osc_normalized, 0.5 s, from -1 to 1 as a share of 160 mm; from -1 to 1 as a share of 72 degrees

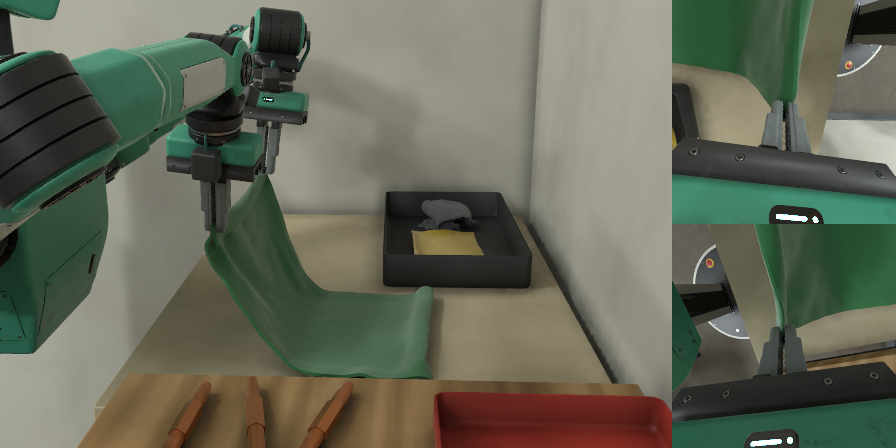R 376 -98 1003, -8 21 -97, 99 -12 -10, 4. L 408 160 1020, -12 -7 -99, -99 12 11, 5. Base. Camera 581 -1096 1290, -5 96 -28, 100 5 -1

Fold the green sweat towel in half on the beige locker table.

[-0.160, 0.022, -0.012, 0.008, 0.097, 0.000, 1.00, -0.160, 0.016, -0.013, 0.012, 0.095, 0.000, 0.88, 0.000, 0.000, 0.000]
